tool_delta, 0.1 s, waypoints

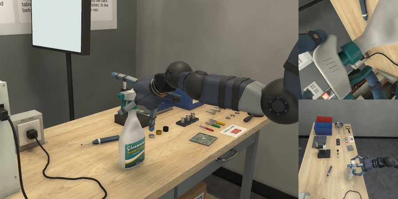R -47 307 916, -51 54 67, -63 31 -72, 84, tips 0 -50 146, 103 0 139, 1 50 146, -106 0 136. Base. Camera 535, 1 31 95, 100 -2 0

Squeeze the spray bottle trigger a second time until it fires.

R501501501495500500511t500492500i505500496m500507500r494500495 B500500500
